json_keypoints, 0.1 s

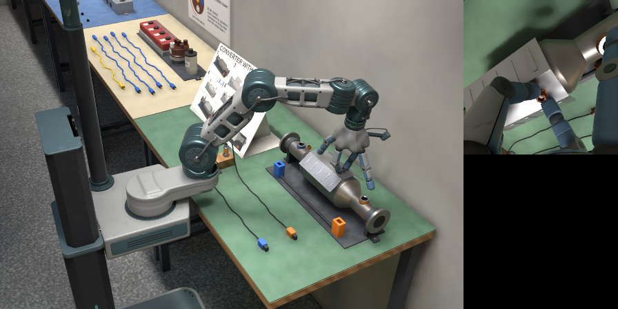R 629 -172 153, -3 9 -100, -97 -26 1, 8, tips 0 -13 157, 109 0 151, 0 14 158, -98 0 156. Base. Camera -210 -1246 1118, 33 75 -57, 92 -40 0
{"arm": {"points": [633.0, -182.5, 272.8, 643.1, -168.3, 153.2, 615.7, -175.7, 153.4], "thumb": [0.0, -13.2, 156.9], "index": [108.7, 0.0, 150.5], "middle": [0.0, 14.3, 157.7], "ring": [-97.5, 0.0, 155.6]}, "base": [0.0, 0.0, 0.000]}

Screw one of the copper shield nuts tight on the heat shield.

{"arm": {"points": [632.9, -182.6, 272.8, 645.4, -167.6, 153.2, 613.4, -176.3, 153.4], "thumb": [0.0, -16.4, 157.0], "index": [108.9, 0.0, 150.3], "middle": [0.0, 18.4, 157.7], "ring": [-97.2, 0.0, 155.8]}, "base": [0.1, 0.0, 0.000]}
